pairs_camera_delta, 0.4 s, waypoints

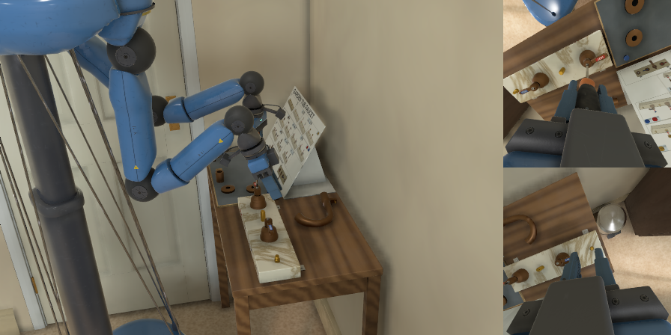R 64 62 1454, 43 81 41, -4 47 -88, 26. L 11 -55 1737, 5 88 46, 44 -44 79, 33. Base. Camera 1009, -6 -88 -47

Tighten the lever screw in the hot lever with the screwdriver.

R: position x=+1 y=+1 z=+0 | L: position x=+0 y=+2 z=+2 rotation rx=+2.9 ry=+46.1 rz=+24.6 grip=-32 | base forward=+0 left=+0 turn_left=+0.0
